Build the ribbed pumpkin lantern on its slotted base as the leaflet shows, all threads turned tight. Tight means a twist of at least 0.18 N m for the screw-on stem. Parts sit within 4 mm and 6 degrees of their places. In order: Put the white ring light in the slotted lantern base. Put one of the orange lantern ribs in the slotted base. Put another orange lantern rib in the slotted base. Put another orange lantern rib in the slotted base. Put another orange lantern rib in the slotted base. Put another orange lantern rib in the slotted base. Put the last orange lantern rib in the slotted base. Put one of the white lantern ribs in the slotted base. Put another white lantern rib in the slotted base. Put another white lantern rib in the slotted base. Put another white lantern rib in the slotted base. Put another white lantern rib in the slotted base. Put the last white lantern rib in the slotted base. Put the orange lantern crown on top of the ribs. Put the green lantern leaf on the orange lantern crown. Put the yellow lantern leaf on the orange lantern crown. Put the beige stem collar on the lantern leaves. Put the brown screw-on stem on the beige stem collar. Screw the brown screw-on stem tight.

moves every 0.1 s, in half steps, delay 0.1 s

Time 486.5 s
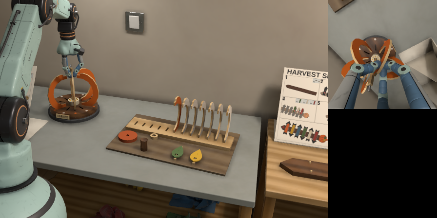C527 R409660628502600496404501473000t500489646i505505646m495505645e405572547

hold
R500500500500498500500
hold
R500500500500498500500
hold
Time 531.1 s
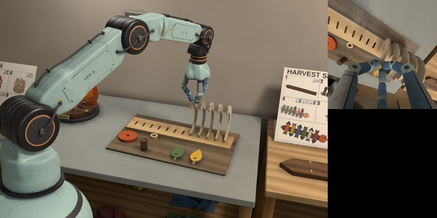C527 R535666592501600500595500468011t500483647i507503641m487508646e477586530

Ri515510509
Rt500501499i517511509
Rt500507499i509506508m504498500
R500516500i505503506
R500518500i504502505m504498500
Rt500499500i503502505m504497500
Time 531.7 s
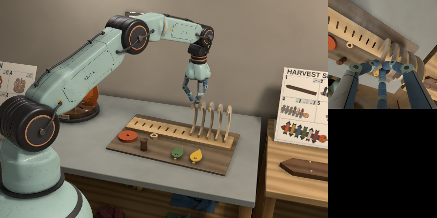C527 R536665592501600500595499468008t500486647i507503642m488507647e477586530

Rm504498500
Rt500500499m504497500
R500516498i504503505m505497500
R500508498
R500496498i504504505m505498499
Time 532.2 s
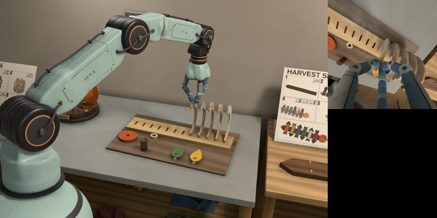C527 R536666592501600500595500468004t500483647i504501641m492504647e477586530

R500484500i503503505
R500474500t500501500i500502503
R500478500i497499501
Ri495498500
Rt500512494i485492490m516491489
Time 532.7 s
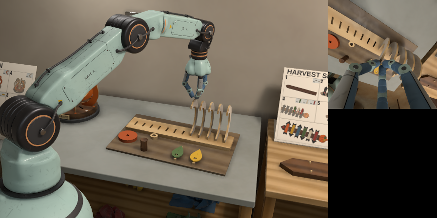C527 R536661592500600500595500468004t500485647i508504647m495503647e476585529

Rt500505500i496499499m502499499
Rt500503501
Rt500495501i507507500m491507500
Rt500494500i508506499m491507499
Rt500494500
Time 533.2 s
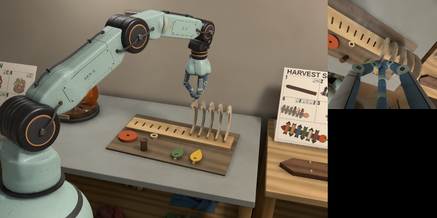C527 R536661592500600500595500468002t500488647i508503647m493503647e476585529

hold
hold
hold
hold
hold
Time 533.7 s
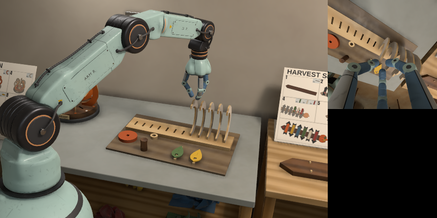C527 R536661592500600500595500468018t500483647i515508647m485509646e476585529

hold
hold
hold
R500514500498504502500
R500530500
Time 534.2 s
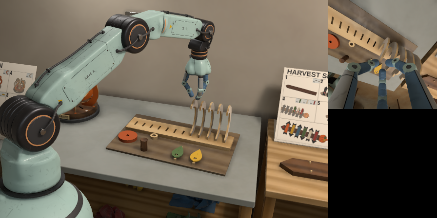C527 R536661592500600499595500468019t500483647i515508647m485509646e476585529

R500534500
R498526500500502500500
R500514500
hold
hold
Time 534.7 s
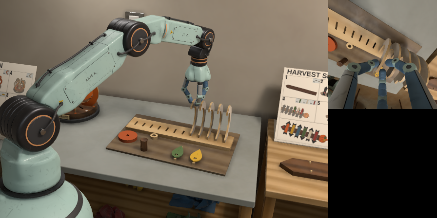C527 R535668592499600499594500465019t500483647i515508647m485509646e477588530

hold
hold
R498502500t500505500i495498500m504498500
hold
R500502500t500505500i495498500m504497500
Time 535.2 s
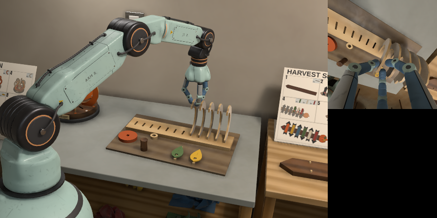C527 R535668592499600499594500465015t500485647i513508647m487508647e477588530

Rt500505500i495497500m504497500
Rt500500499i495497500m504497500
R500498500t500500499i500499499m505497499
R500490500m505496499
R500480500i498498499m501499499
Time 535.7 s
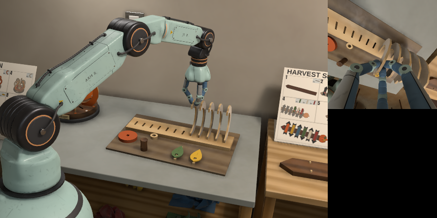C527 R535668592499600499594500466007t500486647i509506647m492506647e477588530

R500472500t500514493i483489490m514491490
R500470500t500525485i470482477m527484477
R500478500t500532478i466479466m534479466
Ri467479465m533480466
Rt500530479i467480466
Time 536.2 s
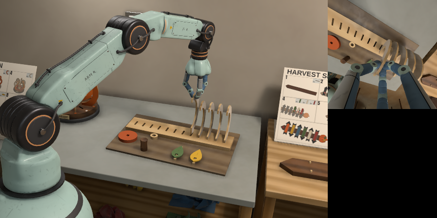C527 R535662592499600499594500465000t500488646i505504645m495504645e477586530

Rt500529479
R498498500500498500500
R488488500500492500500
R470476503498482502500
R438474505497464505500
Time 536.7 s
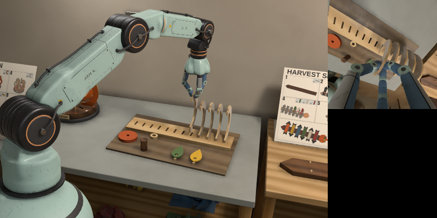C527 R534660592499600499595501470000t500489646i504504645m495504645e476584529

R410480508495448507500
R396484509496440509500
R390488508496436511500
R390492508496434513500
R390494510498434513500
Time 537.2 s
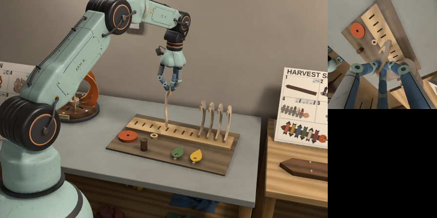C527 R508655594494600493597508521000t500489646i504504645m495504645e464572529

R390496510498434513500
R386494510499432514500
R390496510501434514500
R390496512503434516500
R388496512503434516500
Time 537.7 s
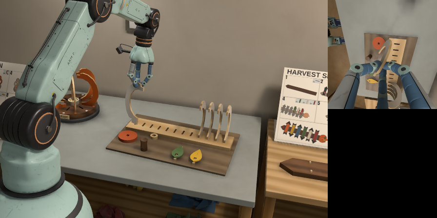C527 R477654596488598487564518575000t500489646i504504645m495504645e450564530

R391496514503434516500
R387496514505432517500
R387496516505432517500
R391496517507432517500
R392498521509430517500
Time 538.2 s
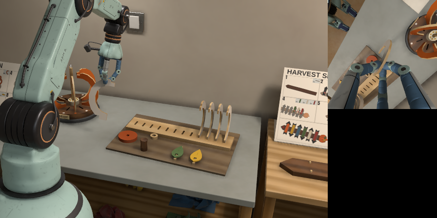C527 R446653600483597482504519598000t500489646i504504645m495504645e438561532

R393498525511430514500
R398498531511430514500
R404496533512432512500
R421498535514438508500
R437498536513446506500
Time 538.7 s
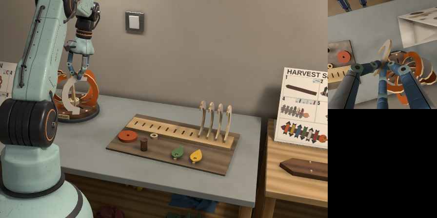C527 R419652608484597481441506581000t500489646i504504645m495504645e426564537

R450500537513452502500
R454502547514450498500
R453504555515444495500
R459508556515448491500
R473510552514458489500
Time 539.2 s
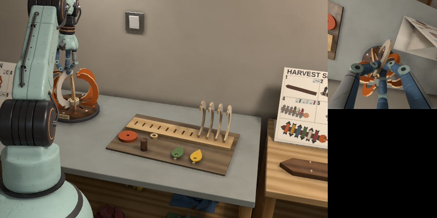C527 R405653621494599487409500542000t500489646i504504645m495504645e417572543

R484514537511470492500
R492518522505482495500
R496516511504492497500
R499512504
R500506500
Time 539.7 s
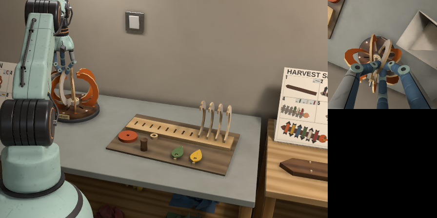C527 R402657628501600493403503523000t500489646i504504645m495504645e412580547

R502506500
R500504500
R500504500
hold
hold
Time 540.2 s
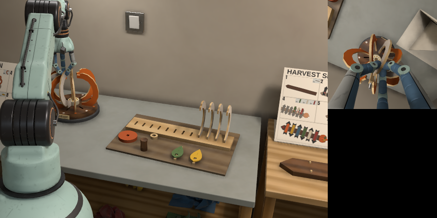C527 R402658628501600493403503523000t500489646i504504645m495504645e412580548

hold
R496504499500498502500
R492506499
R494506501
R498506500
R500504500
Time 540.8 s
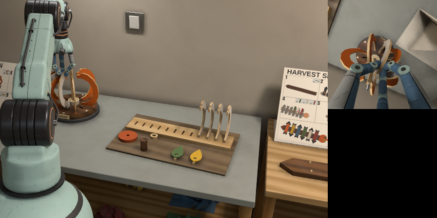C527 R401659628500600493403502522000t500489646i504504645m495504645e412580548

hold
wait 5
R500508500
R500516500
R500518500
R500512500
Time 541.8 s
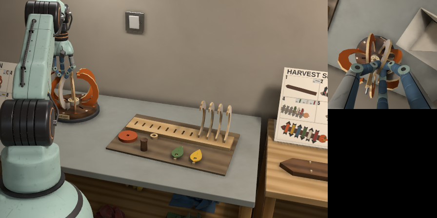C527 R401662628500600493403502522000t500489646i504504645m495504645e412580548

R499510496502500500500
R499508494504500499500
R497508494504500499500
R497508494
R498506498502500500500
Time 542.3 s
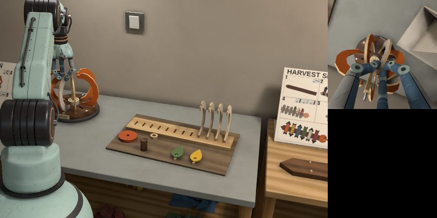C527 R401664627501600496403502522000t500489646i504504645m495504645e412579547

R498504500t500529480
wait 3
Rt500516492i481488486m519488486
Rt500501500i499500500m501500500
Rt500498500i502501500m498501500
Rt500496499i503502499m497502499
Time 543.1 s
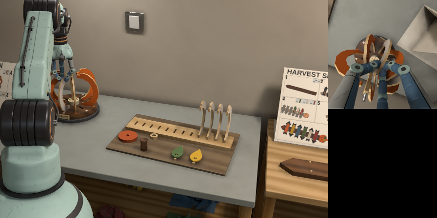C527 R401664627501600497403502523003t500487647i506505646m494505646e412577546

Rt500493499i508504500m491505500
Rt500493499i508504500m489506501
Rt500494500i507503501m487508503
R499502504t500500501m486509504
Ri503501501m485510505
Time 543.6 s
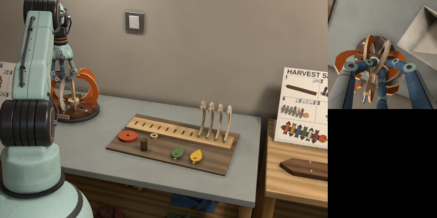C527 R401665627501600497403502523017t500478646i515509646m490504643e412577546

Rm485511505
Rm485512505
Rt500501500m488512504
Rm493510503
R496494501m494510503
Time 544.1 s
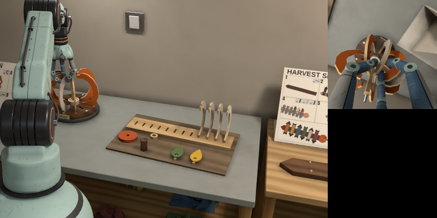C527 R401665627501600497403502523025t500481647i517510647m479508646e412577546

R496482503m496510503
R496468503m498510503
R498462500m501508502
R511462496m504506501
R533468490m505501499
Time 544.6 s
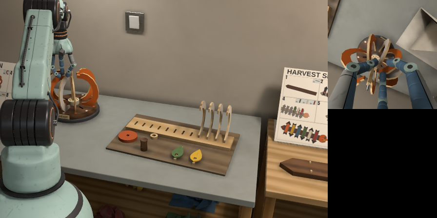C527 R401658627501600497403502523029t500481647i517510647m476517650e412576545

R562478483m506493498
R588488478500502500500m505492497
R601492474
R607496471500502500500m502497499
R605498473500502500500
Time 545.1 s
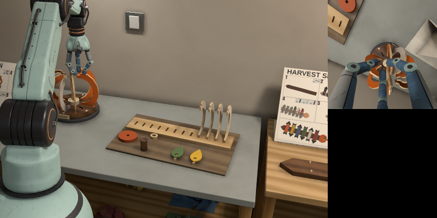C527 R422653622500600497403501524023t500481647i517510647m483511647e421568540

R605500473500502498500
R605500473500502498500
R605500471500502500500
R605498473502502500500
R605498473502504498500
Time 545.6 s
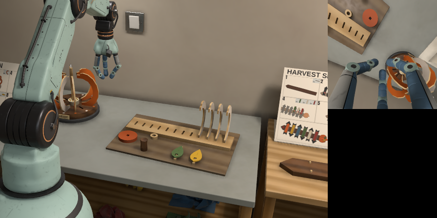C527 R451653614500600497403501526022t500481647i517510647m483510647e433563535

R605500471
R603500473500502500500
R605500473500502500500
R607498471
R605498471500502498500
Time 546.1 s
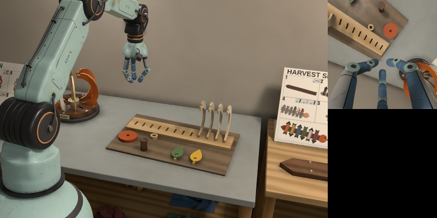C527 R479653606500600498404500528022t500481647i517510647m483510647e445563531

R605498473502504498500
R605498473
R603498473500502500500
R605498473500502500500
R605500471
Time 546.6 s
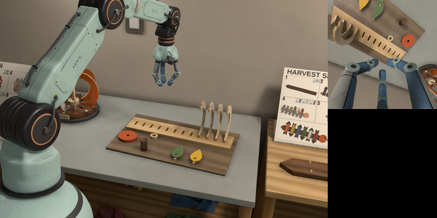C527 R508652598500600499405500530022t500481647i517510647m483510647e459568529

R603502471502502500500
R603504473
R593508475500502498500
R582516479500502498500
R558524485
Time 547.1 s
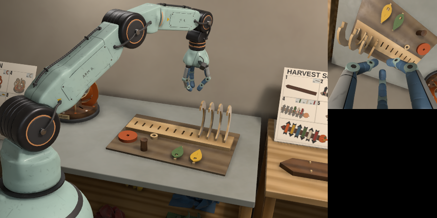C527 R535653591500600499405500532022t500481647i517510647m483510647e474581528

R533528492
R512522498
R502512500
R500506500
R500504500
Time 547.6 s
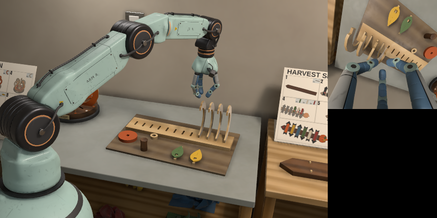C527 R541659589500600500405500532022t500481647i517510647m483510647e480589529

R500504500
hold
R500502500
hold
hold
hold
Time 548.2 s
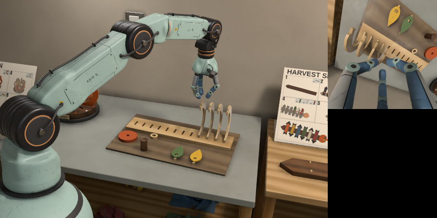C527 R541660590500600500405500532022t500481647i517510647m483510647e480589529

R498512502t500502499i497498499m503498499
R499524504498502500500t500507497i491495496m509494495
R499530504t500503499i496498498m504497498
R498532502t500507498i492495496m509495496
R500526500t500497502i504502503m496503503
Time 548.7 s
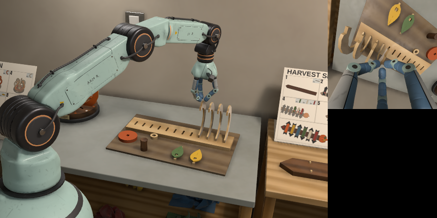C527 R541665590500600499405500533010t500485645i511507644m489506644e480591530

R500520500m495503503
Rt500496502i507503503m493504503
R500504502i503501501m496501501
R500500500m499500500
hold
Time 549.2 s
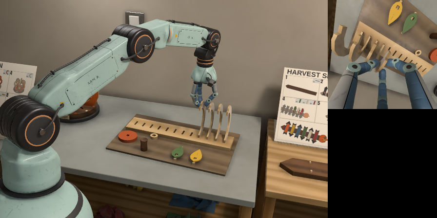C527 R541668590500600499405500533019t500482647i515509647m485509647e480592530

hold
R500502500t500506500i495498500m504498500
hold
R500502500t500506499i495497499m504498500
Rt500504499i495497499m504498500
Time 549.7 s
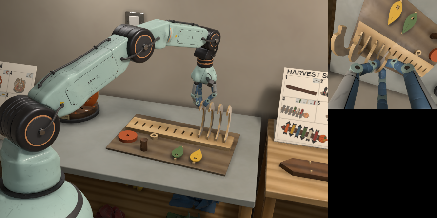C527 R541668590500600499405500533012t500487647i512507647m488507647e480592530

Rt500501500i495497500m500499500
R500498500t500502499i499499499m501499499
R500490500t500514492i486491490m515491490
R500480500t500525484i474483477m528483477
R500472500t500531477i468479468m533479468
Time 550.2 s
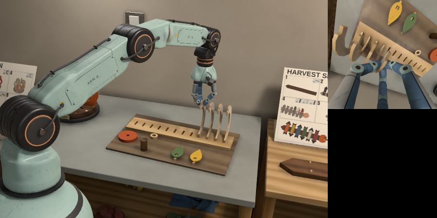C527 R541667590500600499405500533003t500489646i506506645m493506644e480592530

R500468500i471479471m529480472
R500478500t500530479i470480470m530480471
hold
hold
R489488504500504502500
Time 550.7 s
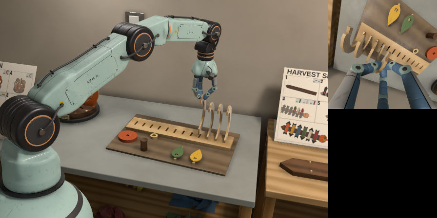C527 R541662590500600499406500533001t500490645i505506644m495506644e480591529

R473476509500512500500
R446474518500524500500
R419482527500536500500
R404488531500544498500
R398492534500548498500
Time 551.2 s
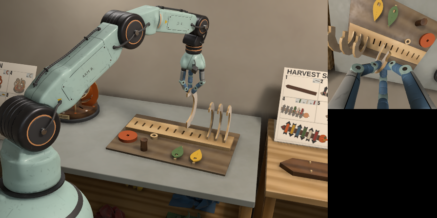C527 R528657595500600499415501552001t500490645i505506644m495506644e473582530

R395496535500548500500
R397498535500548500500
R397496535500548500500
R397496535500548500500
R397496535500548500500
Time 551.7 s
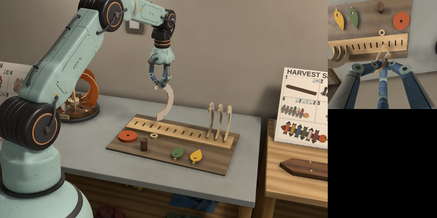C527 R499656604501600498446502584001t500490645i505506644m495506644e458571532

R397496535500548500500
R395496535500550500500
R397496535500548500500
R398496534500548500500
R398496534500548500500
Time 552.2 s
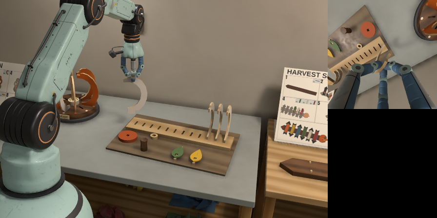C527 R471655614502600497489503599001t500490645i505506644m495506644e444568536

R398496534502548500500
R398496533502548500500
R395496535500548500500
R398496534500546500500
R397498535502548500500
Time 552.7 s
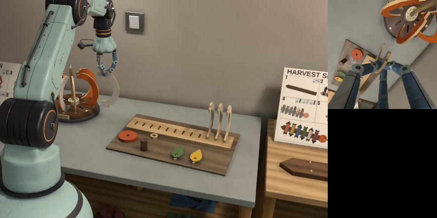C527 R443654624502600497533502594001t500490645i505506644m495506644e432570541

R400498534502548500500
R408502531500544500500
R425506526502536500500
R450512517502524500500
R473516509500512500500
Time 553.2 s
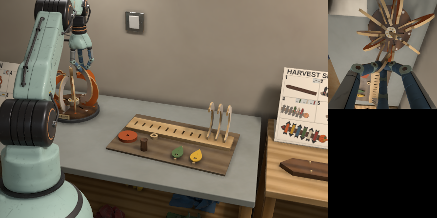C527 R419654632503600497566500575001t500490645i505506644m495506644e420578547

R489516504500506500500
R496512503
R500506500
R502504500
hold
